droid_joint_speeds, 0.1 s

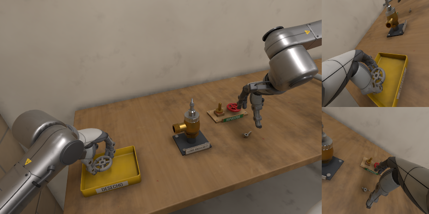R joints 107 65 -85 129 -105 84 -80, 489 -146 106, 0 0 -100, 98 -21 0, 92, tips 10 -3 134, 25 105 136, 6 105 135, -11 43 71. L joints 16 80 -1 134 86 -71 11, 500 348 58, -1 0 -100, -77 64 1, 52, tips 13 -17 134, 25 -85 136, 7 -85 136, -11 -46 61. Torso joints 546. Base. Camera 57 262 510, 81 -20 -55, -29 -96 -7

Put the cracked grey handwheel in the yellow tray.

[0.32, -0.63, -0.18, -0.61, 0.62, 0.81, 1.35, 0.24, 0.000, 0.000, 0.000, 0.000, -0.036, -0.004, 0.000, -0.037, -0.001, 0.000, 0.000, 0.000, -0.13, -0.11, -0.10, 0.01, -0.21, 0.08, -0.04, 0.65, 0.000, 0.000, 0.000, 0.000, 0.000, 0.000, 0.000, 0.000, 0.000, 0.000, 0.000, 0.000, 0.007, 0.000, 0.000, 0.00]
